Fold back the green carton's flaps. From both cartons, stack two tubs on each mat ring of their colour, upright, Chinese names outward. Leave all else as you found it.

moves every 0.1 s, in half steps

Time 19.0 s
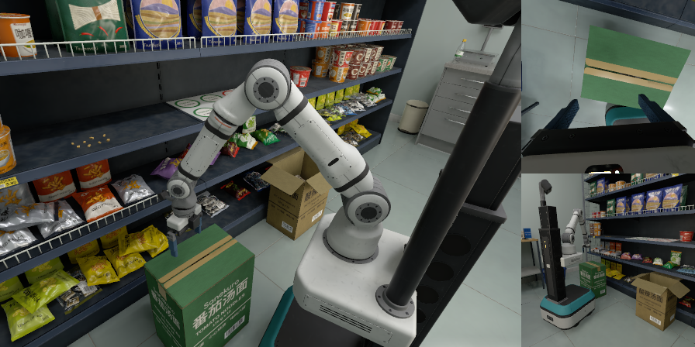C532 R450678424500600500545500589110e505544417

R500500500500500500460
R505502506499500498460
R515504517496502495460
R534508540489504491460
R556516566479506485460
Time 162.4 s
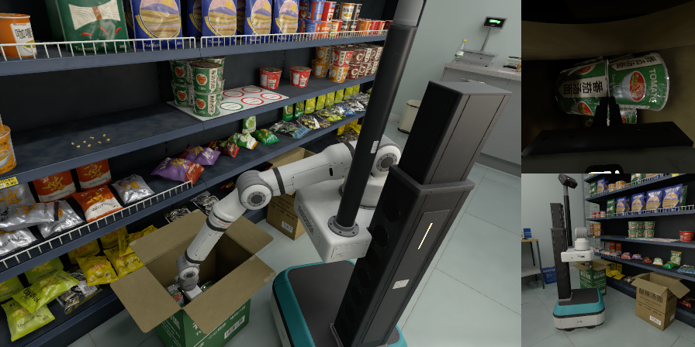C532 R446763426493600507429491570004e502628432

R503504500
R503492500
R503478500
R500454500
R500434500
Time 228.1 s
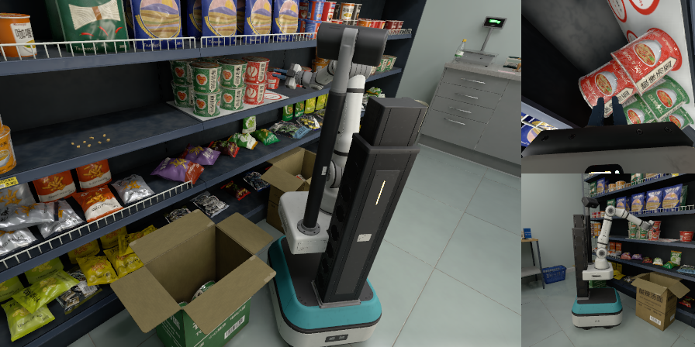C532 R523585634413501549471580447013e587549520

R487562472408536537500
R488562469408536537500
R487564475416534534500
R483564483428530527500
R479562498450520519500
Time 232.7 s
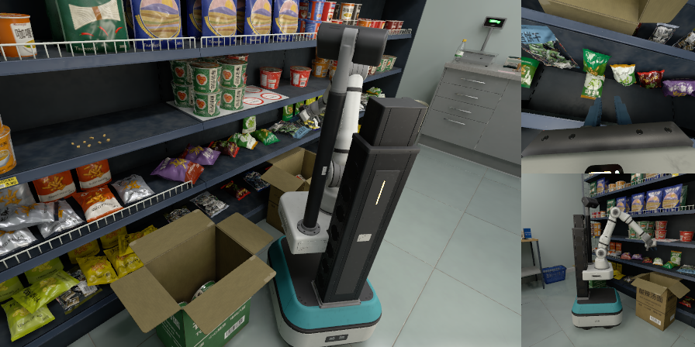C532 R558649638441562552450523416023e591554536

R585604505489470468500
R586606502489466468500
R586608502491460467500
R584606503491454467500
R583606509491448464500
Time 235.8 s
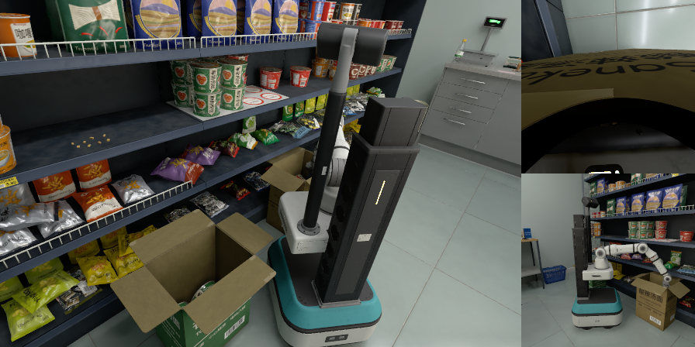C532 R604762657490599497572505431023e602634598

R499516498
R499514498500500500478
hold
hold
hold
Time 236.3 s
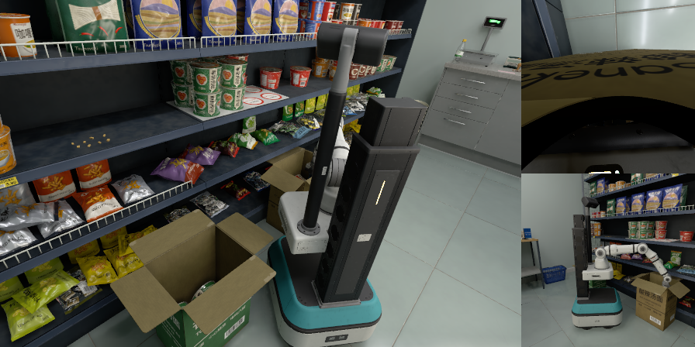C532 R605763657491600497572505431010e602635598

hold
hold
hold
hold
hold
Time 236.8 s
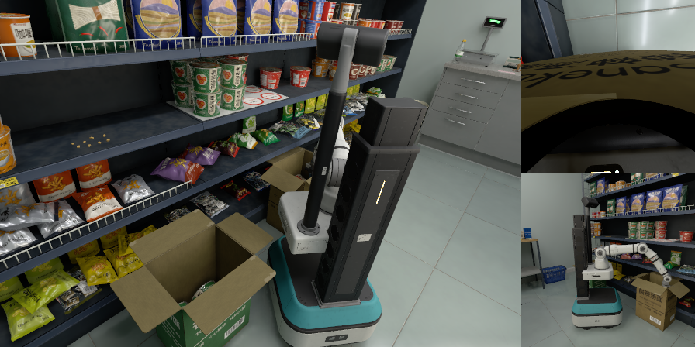C532 R605763658491600498572505431004e602635598

R496512495
R498510494
R498500494
R498488494
R498466497
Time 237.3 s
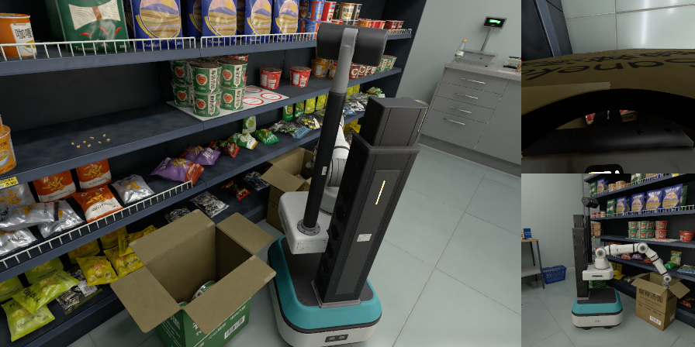C532 R604761656491600497572505431004e602633598

R498442501
R500424503
R498418501
R497412500
R496412501
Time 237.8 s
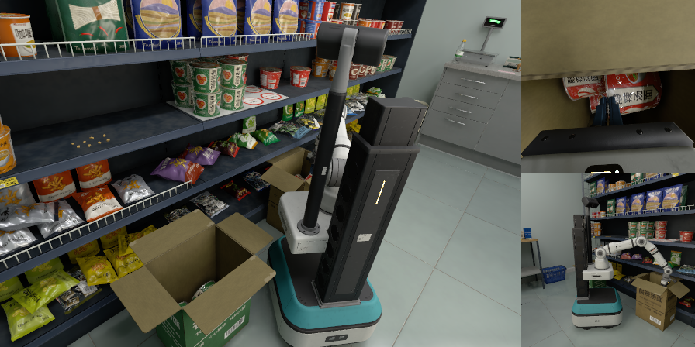C532 R604742657491600497572505431003e602618595

R493408500502500503500
R488404501508500507500
R484394502514500512500
R478388504520500517500
R477382502524500522500
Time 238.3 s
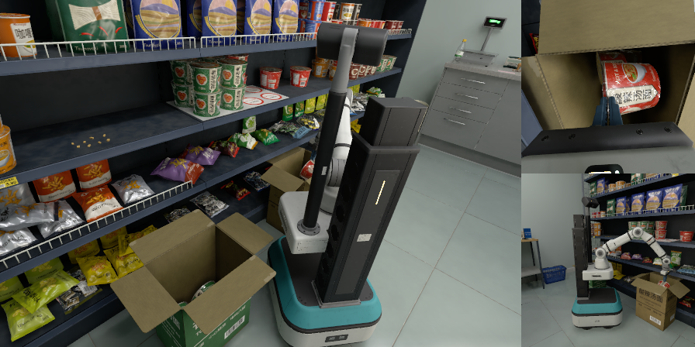C532 R600715657481598509571520432004e601598586

R478380501525500524500
R488378497526502526500
R496376491528502524500
R507376485526502523500
R511376482524502522500
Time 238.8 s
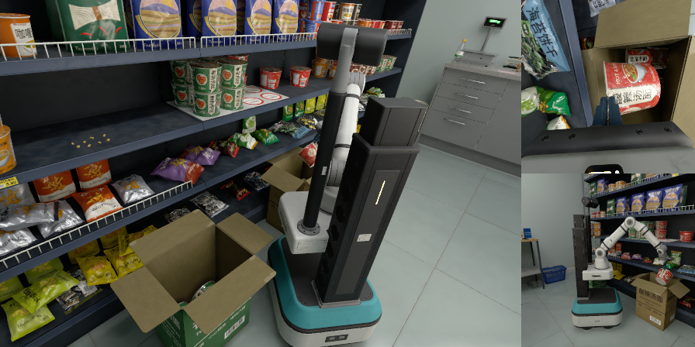C532 R598683655461586532562550440004e605576568

R515376479523502521500
R509374479523504518500
R495376476517504513500
R480378473510506507500
R467380472505508504500
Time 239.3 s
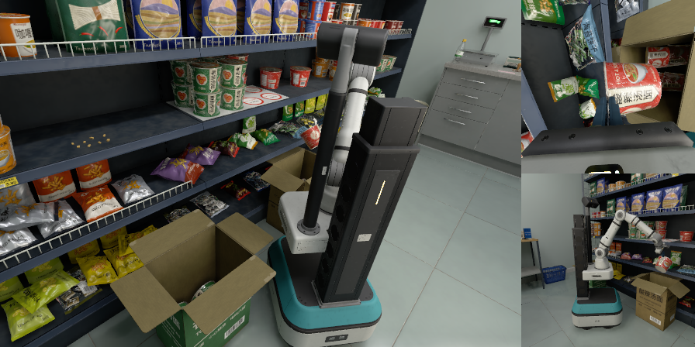C532 R597652648453576546553565446003e604561547

R459380468504508502500
R455382469503508500500
R454382467504508502500
R450382469505508504500
R447384472505506504500
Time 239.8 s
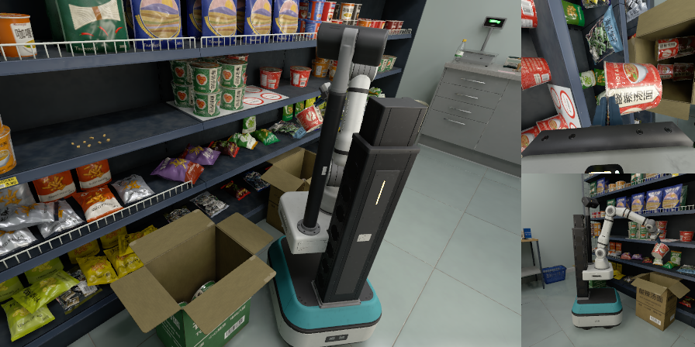C532 R585621640456573551548568444003e596551525

R445384478505504504500
R442386485506502505500
R438386496508498504500
R431390508508496504500
R427398521508492507500
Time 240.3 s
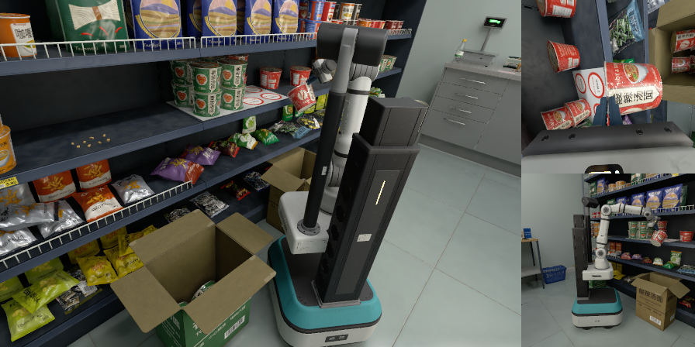C532 R568592639453569555546572448003e592548514

R425410533506490508500
R431430538505488506500
R442448535502490503500
R462468525502492503500
R479484515
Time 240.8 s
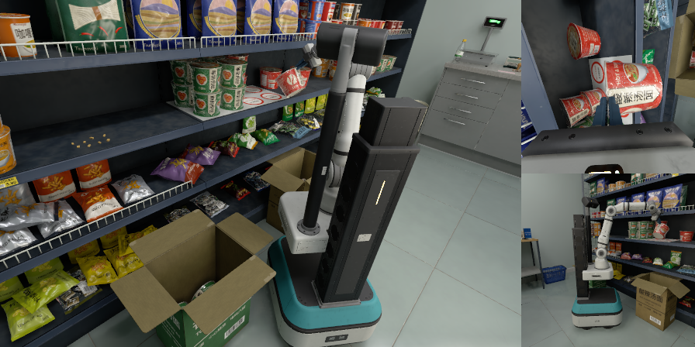C532 R554578646446566552547575454003e590550523

R492494506
hold
hold
hold
R494502509
R484504522
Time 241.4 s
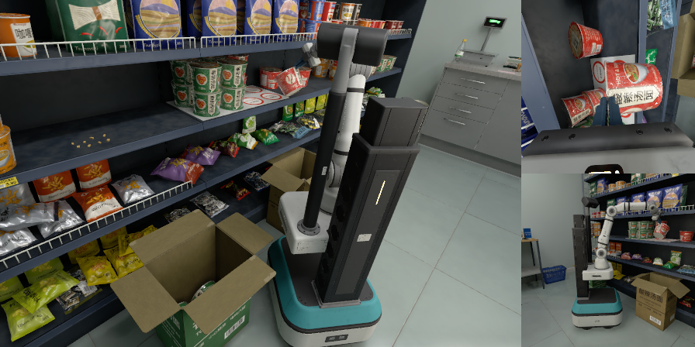C532 R552578648446566552547575454003e589551525

R463512542505500504500
R451518551509500509500
R446522552511500512500
R456522545512500513500
R470522530511500512500
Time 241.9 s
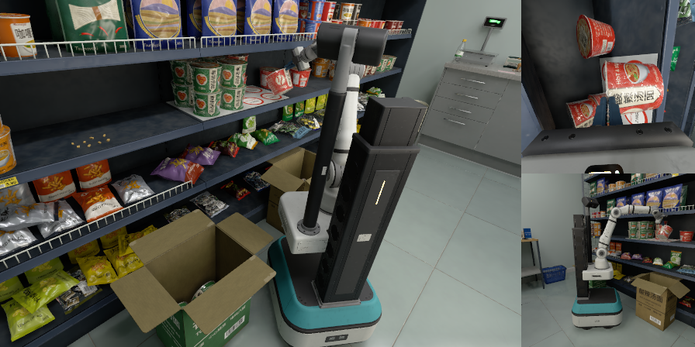C532 R541583660441557557541582460004e586554534

R483522517509500509500
R493520508506500505500
R500518500504500505500
R507514490506500508500
R514518482511498512500
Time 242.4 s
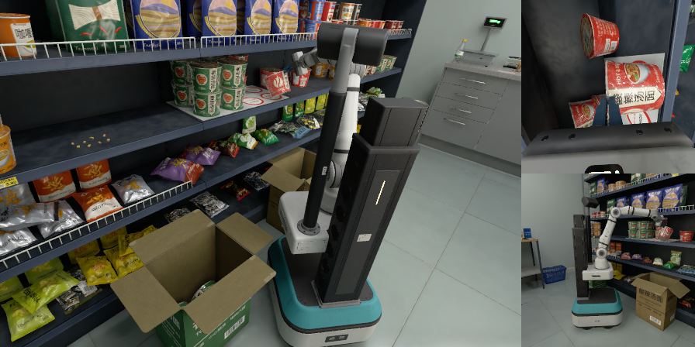C532 R540586660437548561535588467004e587553534

R522524476515498517500
R527528473518500521500
R529534472519500523500
R529536472519500523500
R527536473519498523500
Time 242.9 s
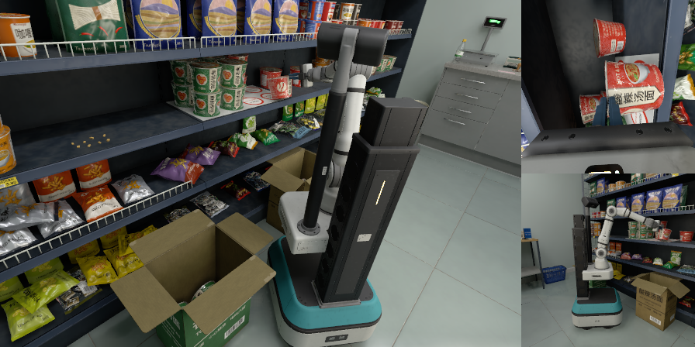C532 R548592653430522568516598484004e590551525

R523534478520500520500
R515526487516500515500
R506516495514502512500
R487510509509506509500
R467506522504512505500
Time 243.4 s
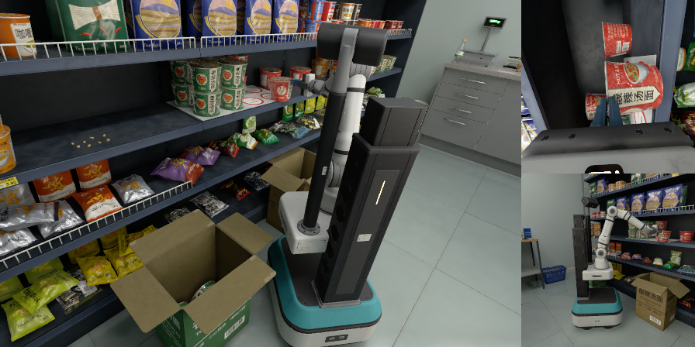C532 R549597652430505571503600497003e591551527

R452502530501520502500
R446500532503524500500
R452506525504520502500
R463510520504514505500
R478512511504508505500
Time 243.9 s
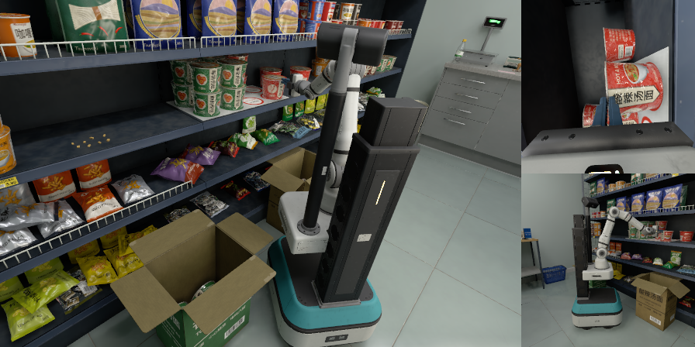C532 R538598659443501582500600499003e585552530

R489508505504504502500
hold
hold
R498504501
hold
R500500500500500500500
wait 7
R500500500500500500513
hold
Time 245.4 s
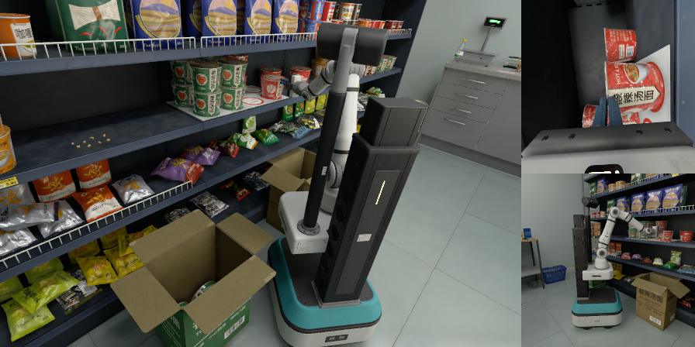C532 R537599659444499583499600501003e585553531

hold
hold
hold
R500500497
R504502495499500498500
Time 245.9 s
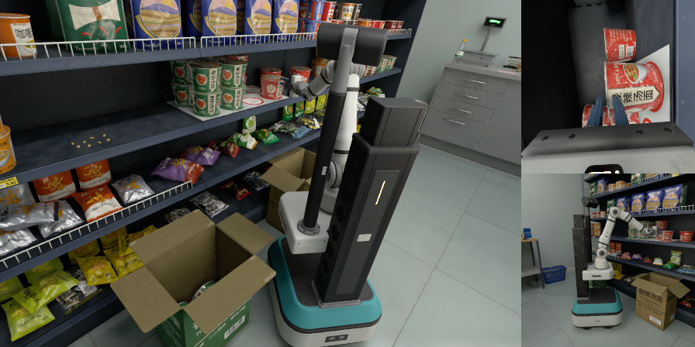C532 R537599658444499583499600500016e585553531

R511500482
R522494466499500498506
R528500457495496496500
R525522460489488491500
R522562476479482481500
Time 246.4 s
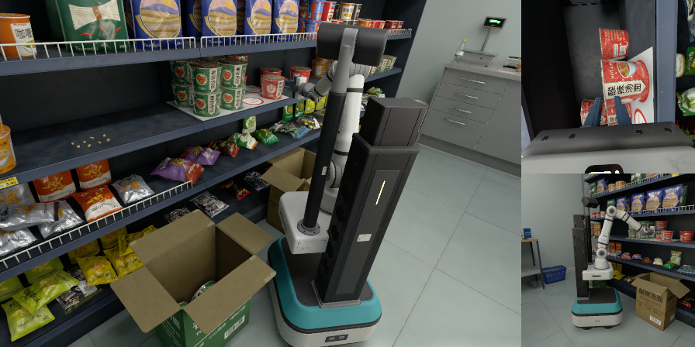C532 R543602650440507580505600495022e587550524

R521600495468478474500
R527624510463480470500
R536634518463484470500
R545630521466488470500
R552628524467490472500
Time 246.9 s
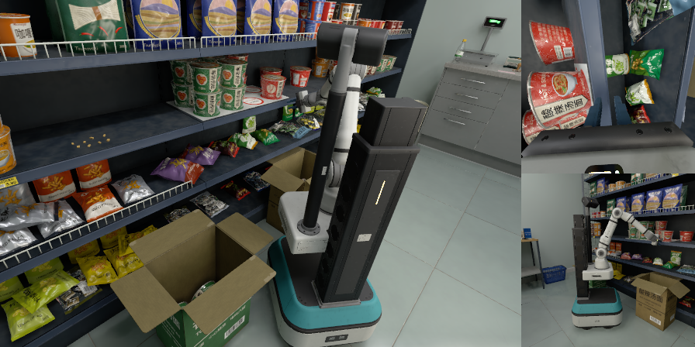C532 R552634654436546562532589468022e590555538

R558622522470494472500
R561620522470496472500
R565618522473498473500
R568618522475498476500
R571614520478500477500
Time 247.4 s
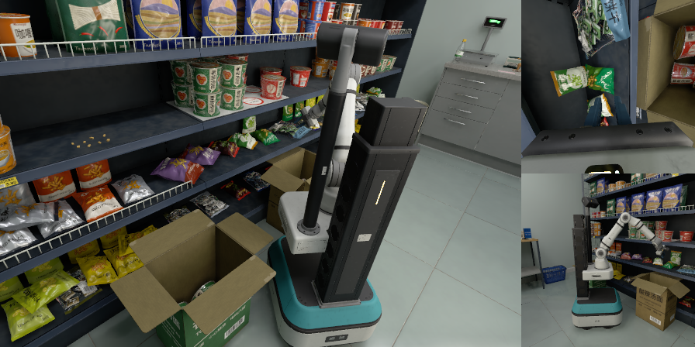C532 R569665659448572545552569449022e594566557

R571612520478500477500
R573612519480500475500
R573612516481502477500
R573612511482502479500
R574612510485502479500
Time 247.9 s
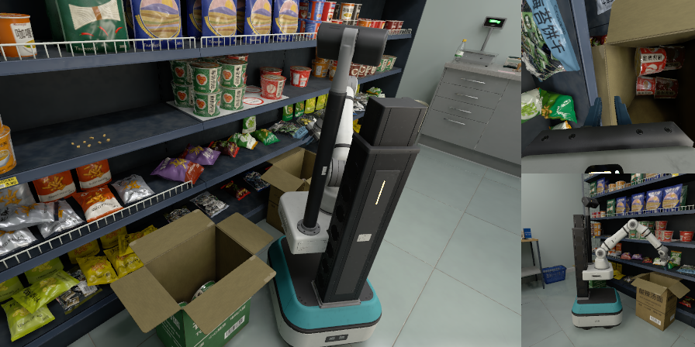C532 R588695664465588531563547438022e599581574

R566612509486502481500
R554610506488502484500
R536610501492500489500
R517610500
R504610499
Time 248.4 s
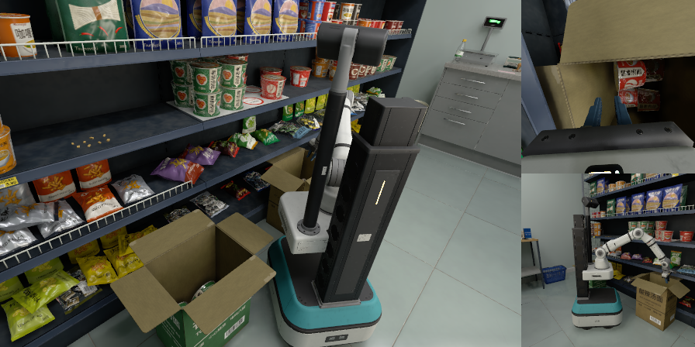C532 R598724665474593524567536435022e603600586

R500610500
R500606500
R500600500
R502578499
R500548497
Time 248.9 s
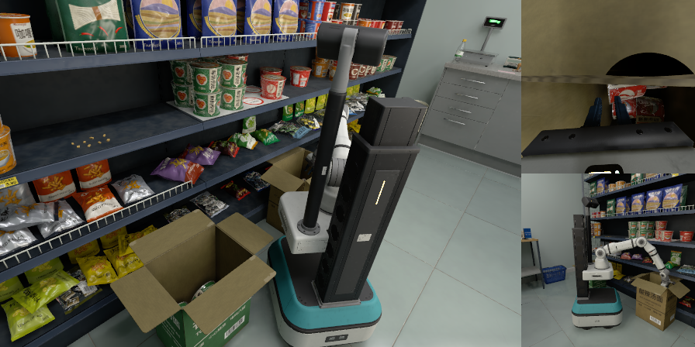C532 R598748665474593524567536435022e605619594

R500520500
R500506500
hold
hold
R498500501
R494508502
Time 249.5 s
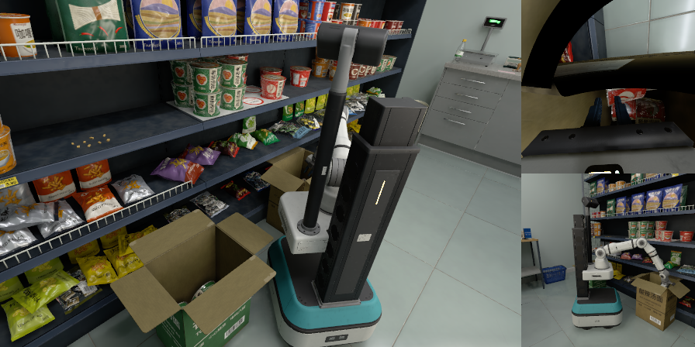C532 R598750665474593525567536435022e605621595

R490520503
R484538505501498502500
R480550510
R481550511
R484542512
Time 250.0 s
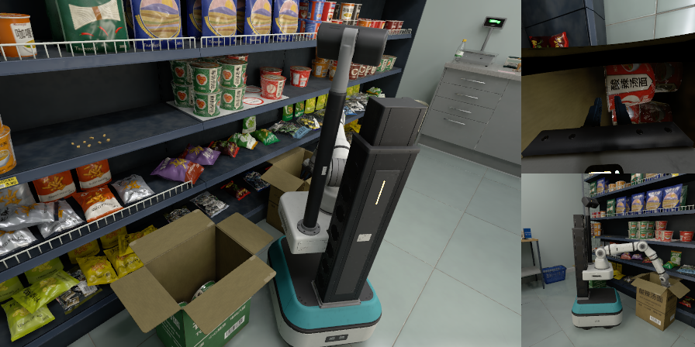C532 R594760667473593525567537436022e603630597

R490532510
R492526506
R495516504
R495514504500500500478
R497512502
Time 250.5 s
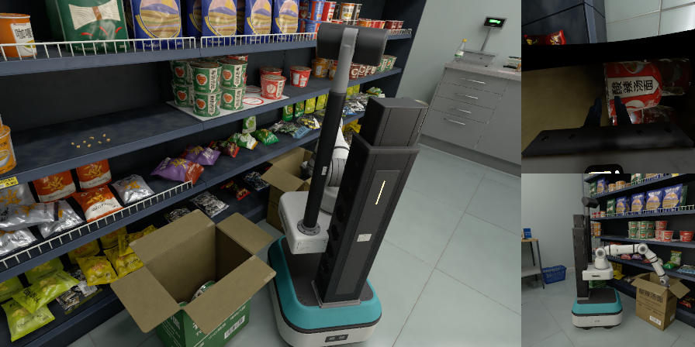C532 R592765669473593525567537436022e601636598

hold
hold
hold
hold
hold
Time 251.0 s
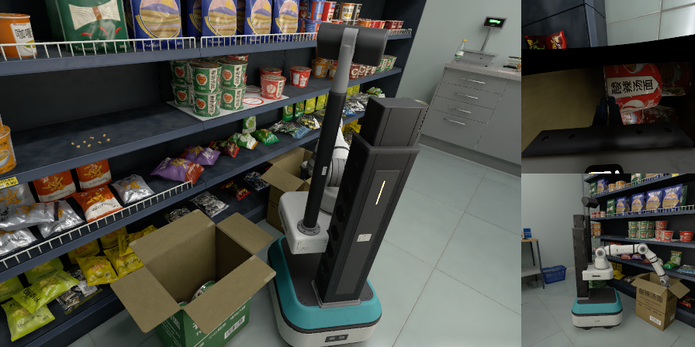C532 R592765669473593526567537436004e601636598

hold
R498510497
R496506495
R498496494498498501500
R501482492500498503500
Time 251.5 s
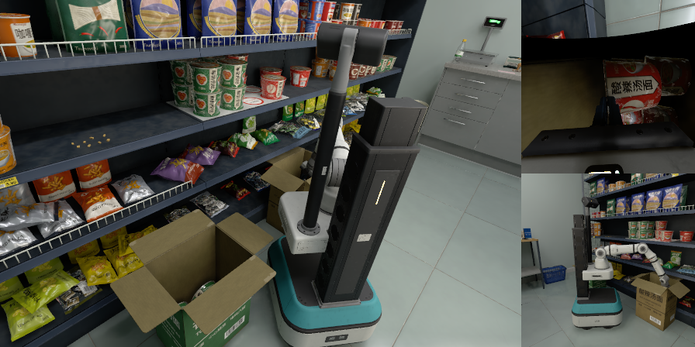C532 R592764668473593525568537436004e601635598

R508460487
R514438485502500503500
R516422478504500505500
R518414474504500505500
R515402477505500504500
